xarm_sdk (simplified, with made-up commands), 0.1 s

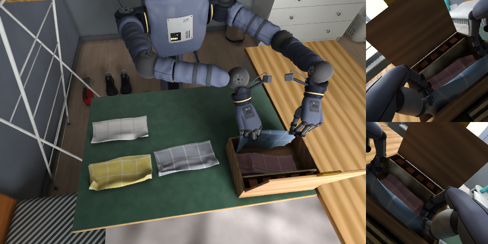R 685 92 141, 8 13 -99, 100 -3 7, 0, tips 16 43 122, 24 55 124, 6 55 124, -10 43 56, -22 42 51. L 720 253 142, 2 -15 -99, -93 37 -8, 0, tips 16 -42 123, 23 -57 125, 6 -56 124, -10 -43 56, -22 -42 51. Base. Camera 998 -274 799, -55 18 -82, 31 95 0
right.set_servo_cartesian([685.0, 92.2, 140.9, 175.8, -7.3, 88.8])
right.set_gripper_position(0)
right.move_thumb(15.5, 42.7, 121.7)
right.move_index(23.8, 55.4, 124.3)
right.move_middle(6.5, 54.5, 123.6)
right.move_ring(-10.2, 43.2, 55.9)
right.move_little(-22.4, 41.6, 50.7)
left.set_servo_cartesian([719.6, 253.2, 142.4, -175.6, -7.4, -112.4])
left.set_gripper_position(0)
left.move_thumb(15.9, -42.2, 122.7)
left.move_index(23.2, -57.0, 125.1)
left.move_middle(6.5, -55.6, 124.2)
left.move_ring(-9.9, -43.2, 56.1)
left.move_little(-22.3, -41.6, 51.0)
base.move(0.0, 0.0, 0.0)

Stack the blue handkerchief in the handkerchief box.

right.set_servo_cartesian([689.5, 91.4, 129.7, 174.9, -7.4, 88.9])
right.set_gripper_position(3)
right.move_thumb(17.1, 54.0, 116.9)
right.move_index(22.2, 48.2, 121.5)
right.move_middle(5.4, 49.8, 120.7)
right.move_ring(-10.3, 43.4, 55.8)
right.move_little(-22.1, 41.6, 50.7)
left.set_servo_cartesian([723.9, 252.3, 131.1, -175.2, -7.5, -112.5])
left.move_thumb(17.0, -56.3, 116.6)
left.move_index(21.7, -47.9, 121.8)
left.move_middle(5.6, -48.6, 120.8)
left.move_ring(-9.9, -43.3, 56.0)
left.move_little(-22.0, -41.7, 50.9)
base.move(0.1, 0.0, 0.0)
